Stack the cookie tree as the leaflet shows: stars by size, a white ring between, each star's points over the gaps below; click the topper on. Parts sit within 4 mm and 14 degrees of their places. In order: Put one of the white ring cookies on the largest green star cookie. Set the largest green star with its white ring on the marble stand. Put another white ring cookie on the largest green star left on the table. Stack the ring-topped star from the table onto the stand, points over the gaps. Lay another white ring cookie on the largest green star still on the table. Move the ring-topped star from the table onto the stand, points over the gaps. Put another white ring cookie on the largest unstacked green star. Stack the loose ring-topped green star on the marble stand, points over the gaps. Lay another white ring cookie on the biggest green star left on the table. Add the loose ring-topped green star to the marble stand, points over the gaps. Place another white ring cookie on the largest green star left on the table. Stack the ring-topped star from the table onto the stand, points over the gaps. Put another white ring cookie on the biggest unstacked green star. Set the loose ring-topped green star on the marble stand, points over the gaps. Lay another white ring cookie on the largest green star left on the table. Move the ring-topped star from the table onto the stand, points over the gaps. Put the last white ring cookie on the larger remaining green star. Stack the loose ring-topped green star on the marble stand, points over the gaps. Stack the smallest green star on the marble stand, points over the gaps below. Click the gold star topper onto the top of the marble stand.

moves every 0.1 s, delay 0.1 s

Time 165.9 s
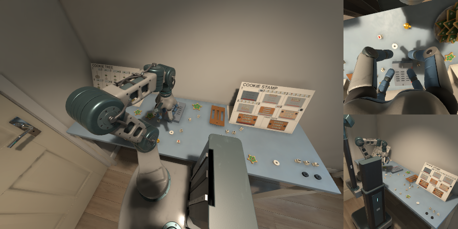C549 R498627359499600500467500595059t500461658i539500657m500539657r461500657e457550302 E422550

R544501486500518499500
R543502484500518499500
R543503482500518499500
R543503481500517500500
R544503480500517500500
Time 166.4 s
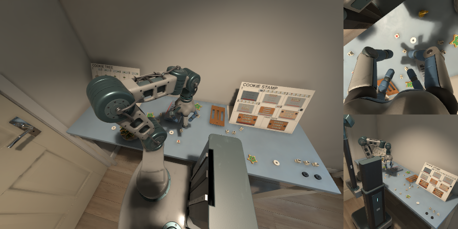C549 R522628350500600500501500600059t500461658i539500657m500539657r461500657e465548311 E422550

R544504479499517499500
R544505477499517499500
R544505476500517499500
R544505476500516499500
R539504478500513499500
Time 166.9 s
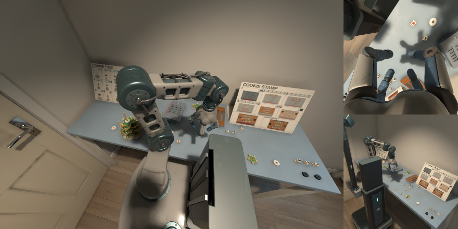C549 R547630338500600500533500595059t500461658i539500657m500539657r461500657e482546317 E422550

R531503482500510500500
R520502488500507500500
R509501495
hold
hold
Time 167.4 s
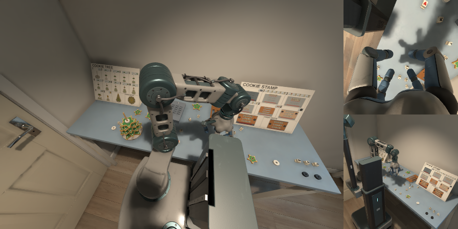C549 R559631331499600500545500589059t500461658i539500657m500539657r461500657e491546318 E422550

hold
hold
B498500500
B490500500
B478500500
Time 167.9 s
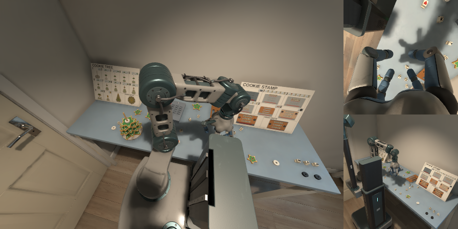C549 R559631331500600500545500589059t500461658i539500657m500539657r461500657e492546318 E422550

B466500499
B456500499
B449500499
B443500499
B439500499
